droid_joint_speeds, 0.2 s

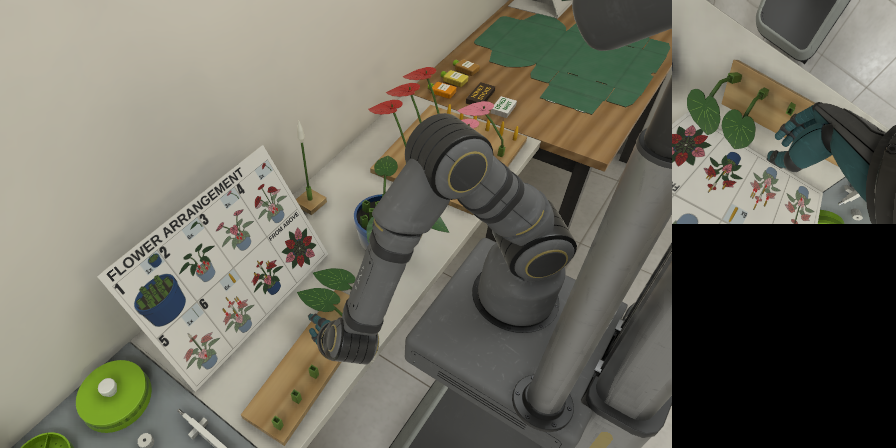R joints -46 30 18 126 -73 47 -42, 341 234 110, 92 -26 -30, -29 5 -95, 18, tips 13 24 104, 18 54 105, 3 54 105. Torso joints 576. Base. Camera -72 602 980, 45 -50 -74, -79 -61 -7

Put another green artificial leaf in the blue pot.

[0.07, 0.01, -0.13, 0.17, -0.26, -0.17, 0.17, 0.78, 0.000, 0.000, 0.000, 0.000, 0.000, 0.000, 0.000, 0.000, 0.000, 0.000, 0.000, 0.000, 0.00]
